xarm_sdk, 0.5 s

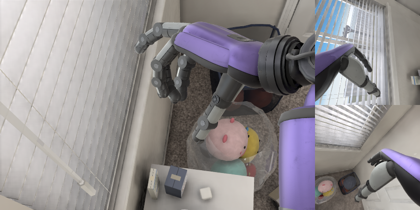R 661 63 1553, 0 0 -100, 100 0 0, 168, tips 26 -19 216, 37 182 218, 7 183 219, -22 184 213, -49 181 180. L 590 686 1394, 19 57 -80, -98 14 -14, 137, tips 26 19 216, 36 -75 207, 7 -214 214, -17 -63 177, -39 -77 179. Camera 305 889 2038, 40 -21 -89, -59 -80 -7
right.set_servo_cartesian([660.9, 63.4, 1552.9, 179.9, 0.1, 89.9])
right.set_gripper_position(850)
right.move_thumb(26.2, -18.5, 216.2)
right.move_index(36.9, 182.3, 218.3)
right.move_middle(6.9, 183.1, 219.3)
right.move_ring(-21.9, 183.8, 212.8)
right.move_little(-49.1, 180.7, 180.0)
left.set_servo_cartesian([589.6, 686.2, 1394.0, -170.3, 35.9, -92.3])
left.set_gripper_position(694)
left.move_thumb(26.4, 18.6, 216.2)
left.move_index(35.6, -75.4, 206.9)
left.move_middle(6.8, -214.2, 214.1)
left.move_ring(-17.0, -62.6, 177.4)
left.move_little(-39.3, -76.8, 178.8)

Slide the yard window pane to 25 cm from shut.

right.set_servo_cartesian([660.3, 63.4, 1553.1, 180.0, 0.1, 90.0])
left.set_servo_cartesian([634.6, 667.3, 1376.0, -168.4, 55.7, -92.0])
left.set_gripper_position(683)
left.move_thumb(26.4, 18.7, 216.2)
left.move_index(34.6, -69.4, 200.8)
left.move_ring(-17.3, -63.0, 177.5)
left.move_little(-36.8, -73.3, 174.1)
